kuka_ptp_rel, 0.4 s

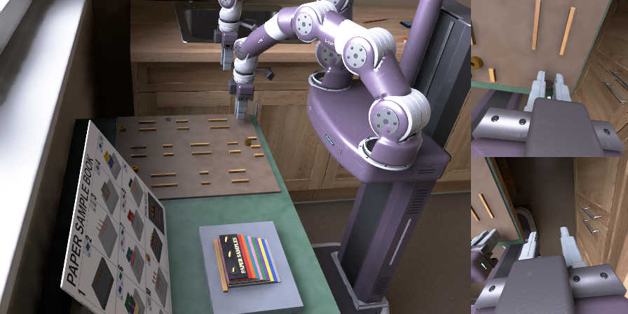R joints 39 13 24 102 0 40 -39, 343 -419 941, 0 0 -100, 0 -100 0, 37. L joints -59 47 24 60 0 48 59, 318 -251 843, 0 -1 -100, 0 -100 1, 17. Torso joints 668. Base. Camera 623 941 1555, -20 -79 -59, -98 19 8

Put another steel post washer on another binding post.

R: PTP_REL {A1 0.02, A2 0.06, A3 -0.01, A4 -0.06, A5 0.01, A6 0.02, A7 -0.03}
L: PTP_REL {A1 6.32, A2 -13.12, A3 5.88, A4 12.99, A5 0.08, A6 -5.72, A7 -6.39}
L: GRIP(11.8)
